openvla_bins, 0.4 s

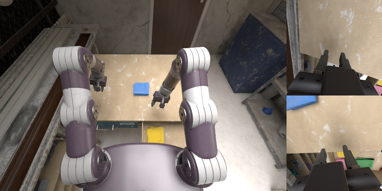R 92 64 842, -22 57 79, 98 14 17, 50. L -301 -45 835, -26 50 82, 96 14 22, 35. Base. Head 0 55. Camera 1650, 0 -57 -82

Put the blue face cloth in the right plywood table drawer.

107 81 164 129 134 124 136 128 128 128 128 128 128 94 128 128 128 128 128
